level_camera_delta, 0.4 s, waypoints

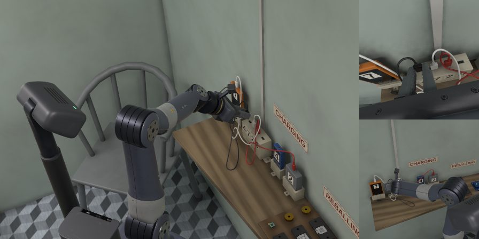R 69 1352 1464, 69 65 32, 42 0 -91, 15. Base. Camera 1475, -7 68 73, 99 11 0

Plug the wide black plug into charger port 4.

R506508502500501500485 B500500500
